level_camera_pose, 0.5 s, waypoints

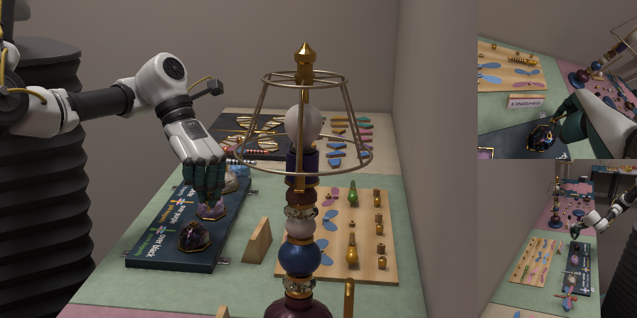R -56 421 1098, 1 100 0, 62 -1 -79, 1, tips 15 36 124, 16 60 125, 7 45 63, -10 43 56, -22 42 51. Base. Camera 526, 0 30 95, 100 0 0
R486605525501600500562499421001t500500500i500500500m500500500r500500500l500500500 B500500500

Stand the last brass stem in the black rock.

R479607525500600500558500418000t501510497i501490497r500499500l501499500
